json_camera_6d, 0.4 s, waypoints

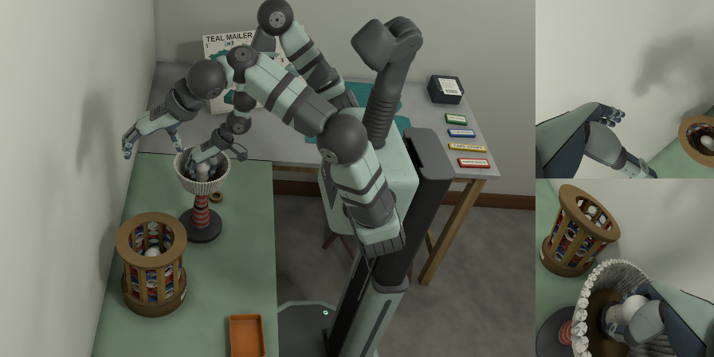R -188 -12 1584, -10 70 71, -97 9 -23, 30, tips 14 19 104, 17 61 105, 3 63 105, -11 55 102. L -225 -61 1092, -11 70 70, 99 0 16, 81, tips 13 10 103, 18 -89 104, 3 -89 105, -11 -90 102. Base. Camera 1368, 11 -70 -70
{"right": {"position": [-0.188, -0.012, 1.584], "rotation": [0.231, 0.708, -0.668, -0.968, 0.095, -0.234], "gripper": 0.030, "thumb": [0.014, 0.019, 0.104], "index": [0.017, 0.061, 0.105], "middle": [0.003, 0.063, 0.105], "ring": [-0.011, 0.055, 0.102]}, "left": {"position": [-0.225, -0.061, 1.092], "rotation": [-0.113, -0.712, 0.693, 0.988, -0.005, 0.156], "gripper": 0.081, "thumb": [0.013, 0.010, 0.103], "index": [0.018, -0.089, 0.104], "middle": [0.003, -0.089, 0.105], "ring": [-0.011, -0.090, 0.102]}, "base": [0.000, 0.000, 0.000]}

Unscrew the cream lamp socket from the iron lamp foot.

{"right": {"position": [-0.185, -0.014, 1.586], "rotation": [0.823, 0.463, -0.330, -0.558, 0.545, -0.626], "gripper": 0.016, "thumb": [0.013, 0.042, 0.097], "index": [0.017, 0.046, 0.101], "middle": [0.004, 0.052, 0.102], "ring": [-0.010, 0.053, 0.101]}, "left": {"position": [-0.225, -0.062, 1.093], "rotation": [-0.113, -0.712, 0.693, 0.988, -0.005, 0.156], "gripper": 0.081, "thumb": [0.013, 0.010, 0.103], "index": [0.018, -0.089, 0.104], "middle": [0.003, -0.089, 0.105], "ring": [-0.011, -0.090, 0.102]}, "base": [0.000, 0.000, 0.000]}
